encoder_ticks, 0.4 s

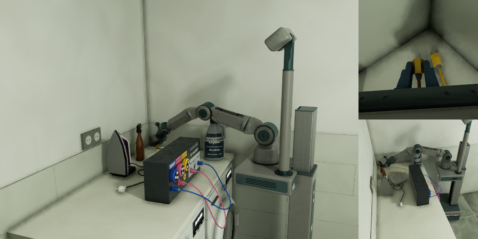R joints -2 69 -8 52 141 -19 59, 898 -87 47, 67 -31 -67, -41 -91 0, 20. Torso joints 586. Base. Camera -423 1759 698, 50 -84 -20, -86 -51 -2
2029,2831,1960,2642,3654,1831,2715,20,586,0,0,2048

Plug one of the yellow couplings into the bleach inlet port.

1897,2655,1819,2974,3616,1959,2851,0,586,0,0,2048
